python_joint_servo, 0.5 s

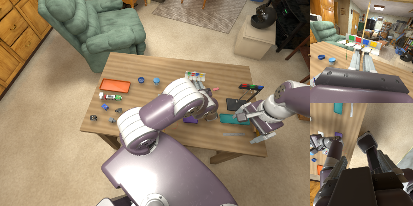R joints -23 8 11 116 0 44 47, 359 -62 459, 0 0 -100, -40 -91 0, 94. L joints -18 67 63 27 75 -84 157, 556 252 259, 56 83 0, 83 -56 1, 14. Torso joints 935. Camera -11 46 993, 34 34 -88, 70 -71 0
right.servo_j([-0.405, 0.146, 0.199, 2.025, -0.002, 0.770, 0.824])
right.gripper.move(0.094)
left.servo_j([-0.317, 1.167, 1.091, 0.464, 1.314, -1.461, 2.745])
left.gripper.move(0.014)
torso.move(0.935)

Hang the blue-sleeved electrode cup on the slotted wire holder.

left.servo_j([-0.427, 1.156, 1.117, 0.477, 1.414, -1.508, 2.761])
left.gripper.move(0.024)
